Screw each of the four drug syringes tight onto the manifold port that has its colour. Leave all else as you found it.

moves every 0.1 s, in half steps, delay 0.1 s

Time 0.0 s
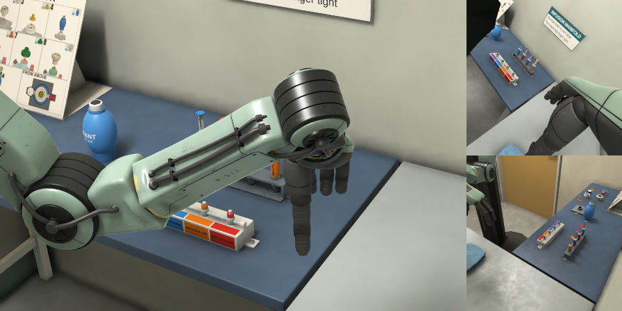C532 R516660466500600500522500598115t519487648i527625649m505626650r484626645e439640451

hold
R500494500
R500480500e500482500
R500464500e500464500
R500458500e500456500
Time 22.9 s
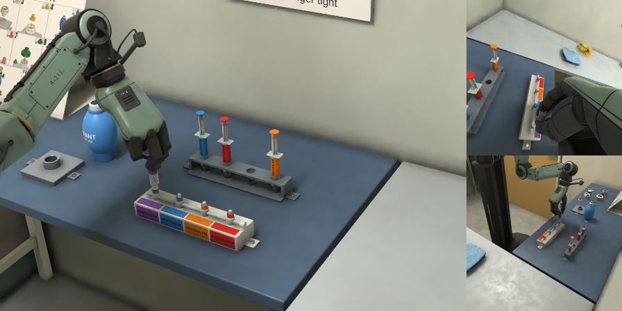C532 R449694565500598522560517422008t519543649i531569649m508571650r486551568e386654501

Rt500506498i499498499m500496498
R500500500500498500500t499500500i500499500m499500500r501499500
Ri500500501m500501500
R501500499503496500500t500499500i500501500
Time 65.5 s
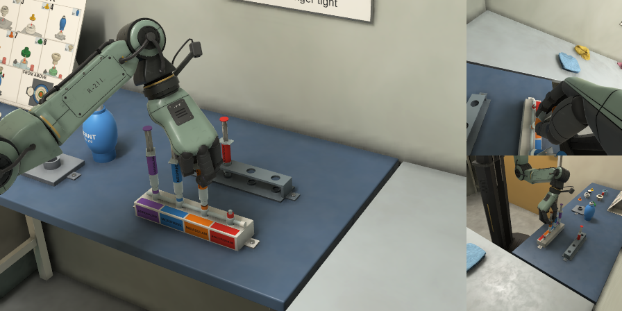C532 R474693549504597522549517415009t519540648i531565649m508570650r487552568e393653501

hold
hold
R500498500501498501500t501506498i499498499m500496498
Rt500501500i500499500m500499500
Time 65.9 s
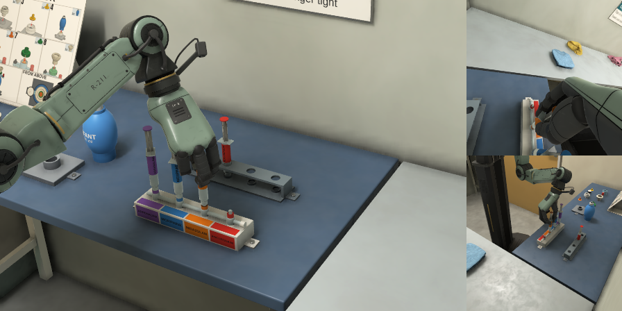C532 R474693549505598521544517412009t519540648i531565649m508570650r487552568e395653502

R499498501503498500500t500499500i500501500m500501500
R499498501503496500500
R499500499504494502500t500499500i500501500m500501500
R499500499504490502500t500499500i500501500m500501500
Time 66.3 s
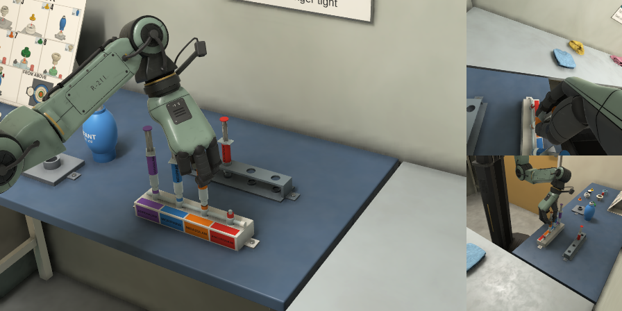C532 R474693549504597523546519413011t519539648i531567650m508571650r487552568e394653502

R500500497503480503500t500496500i500504500m500504500
R501500499501466501500t500493500i501512500m500510500r500498504
R501502499501448501500t501493500i499513500r500497507
R501500501500434500500i499509500r500498509
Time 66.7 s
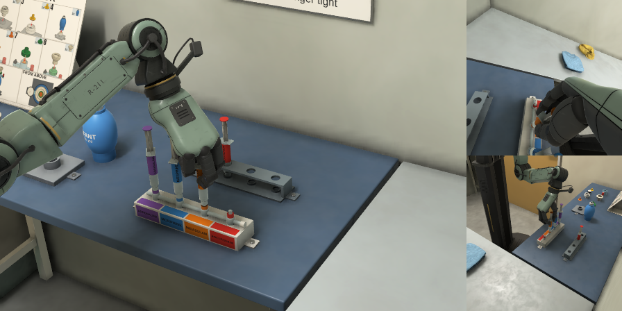C532 R474693549498597525559521422019t519535648i532572650m508575650r487551568e392654499

R497500503499428496500t501499500m500501500r500499507
R496500504499428493500r500500505
R496500501499428493500
R497500500499430496500
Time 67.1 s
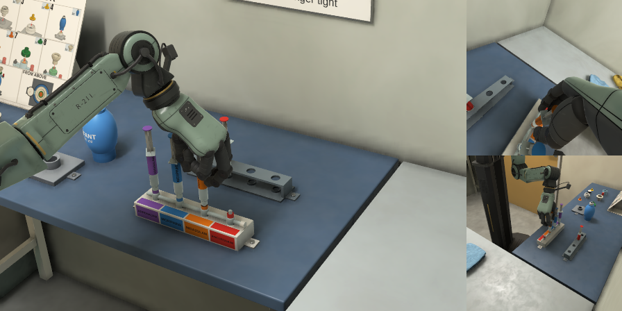C532 R473693550488597520591519463030t520531648i531581650m508581650r487549578e387655493

R500500500501432499500r500500501
R503500500501434499500
R504500499500436500500
R503500500500436500500
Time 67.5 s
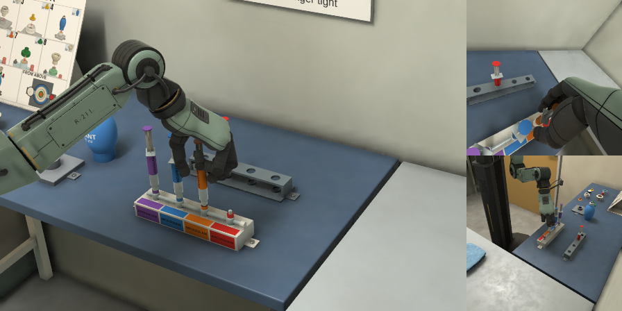C532 R473693549481597511597517514030t520531648i531581650m508581650r487549579e384656489

R501500501500436500500
R501500499500434500500
R503498500500430500500
R501500501500428500500
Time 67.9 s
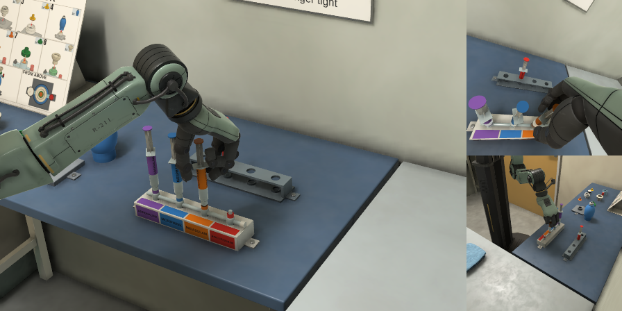C532 R473693549478597500579518559030t520531648i531581650m508581650r487549580e390655491

R501500501500426500500
R501500501501422501500t500501500i500498500m501497500
R503500503501420501500t500504500i500496500m501495500
R503500503500418500500i500496500m500495500
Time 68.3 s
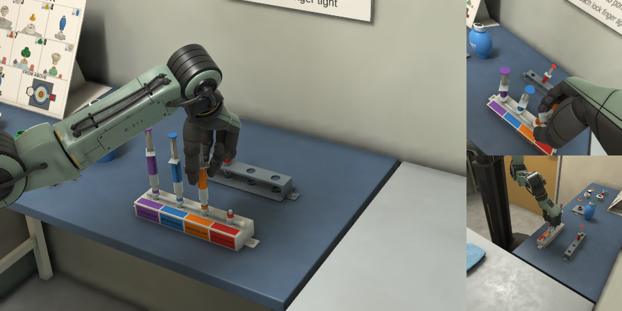C532 R473693549481598489534517593030t520531648i531580650m508580650r487549580e401653494

R501498504500432500500i500496500m500494500
R500498506500452500500t500503500i500496500m500494500
R498500504499474501500t500503500i500496500m500494499
Rt500503500i500495500m500494499
